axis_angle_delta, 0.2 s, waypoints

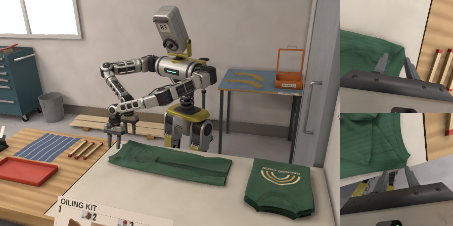R 361 -129 894, 0 -1 -100, 35 -94 1, 44. L 531 -64 896, 24 9 -97, 35 -94 0, 45. Base. Camera 1342 1197 1729, -65 -65 -40, -69 72 -4

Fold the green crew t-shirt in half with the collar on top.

right position: 0.0 0.0 -0.8
left position: 0.0 0.1 -0.9
base: 0.0 0.0 0.0
